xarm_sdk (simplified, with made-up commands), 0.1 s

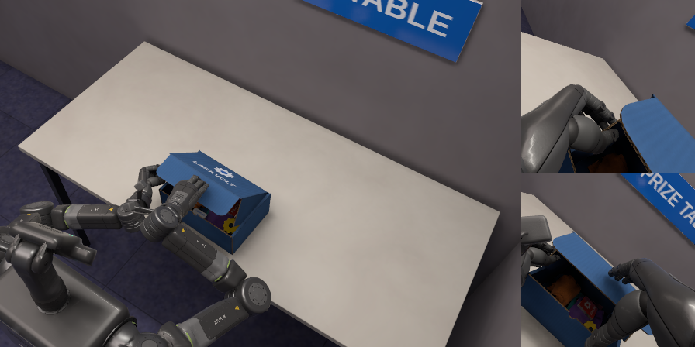R 459 8 1047, 36 8 -93, 91 20 37, 96, tips 15 -12 123, 21 105 124, 4 106 125, -13 107 122, -28 105 102. L 555 160 968, 90 -30 -31, -31 -95 0, 0, tips 16 -38 124, 22 -52 125, 4 -52 125, -13 -49 121, -27 -48 109. Base. Camera -141 -565 2297, 52 29 -81, 54 -84 4
right.set_servo_cartesian([458.6, 7.5, 1047.4, 158.2, 0.0, 102.3])
right.set_gripper_position(850)
right.move_thumb(14.8, -12.5, 122.9)
right.move_index(21.1, 105.4, 124.3)
right.move_middle(4.2, 105.8, 124.8)
right.move_ring(-13.0, 107.0, 121.7)
right.move_little(-28.2, 104.5, 102.1)
left.set_servo_cartesian([555.2, 160.2, 967.5, 179.8, -72.1, -18.1])
left.set_gripper_position(0)
left.move_thumb(15.7, -37.7, 124.0)
left.move_index(22.2, -51.6, 125.4)
left.move_middle(4.3, -51.6, 125.0)
left.move_ring(-13.0, -49.1, 120.7)
left.move_little(-27.4, -48.2, 108.6)
base.move(0.0, 0.0, 0.0)

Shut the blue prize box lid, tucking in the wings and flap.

right.set_servo_cartesian([458.8, 10.3, 1039.4, 158.2, -0.2, 102.2])
right.set_gripper_position(846)
right.move_thumb(14.9, -11.8, 122.5)
right.move_index(21.1, 106.3, 123.9)
right.move_middle(4.2, 106.0, 124.7)
right.move_ring(-13.0, 107.2, 121.7)
right.move_little(-28.1, 104.7, 102.2)
left.set_servo_cartesian([555.9, 160.4, 966.8, 179.7, -71.9, -18.1])
left.move_thumb(17.3, -53.5, 118.0)
left.move_index(20.1, -43.2, 121.9)
left.move_middle(4.3, -49.6, 124.0)
left.move_ring(-12.5, -46.5, 119.5)
left.move_little(-27.3, -48.1, 108.5)
base.move(-0.1, 0.0, 0.0)
